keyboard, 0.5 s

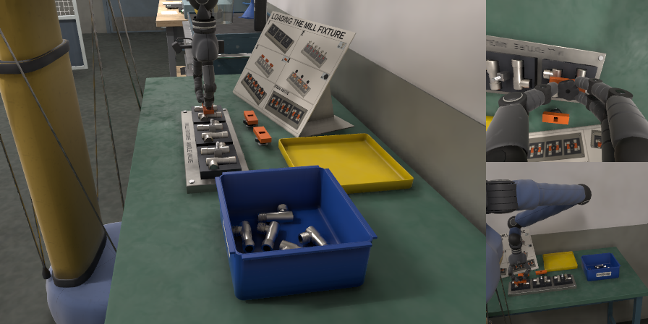R -99 369 1059, -1 100 0, -24 -1 97, 28, tips 0 -26 176, 15 23 177, -15 26 177. Base. Camera 456, 0 47 88, 100 0 0

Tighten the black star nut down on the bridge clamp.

> a2 f1 s1 x15
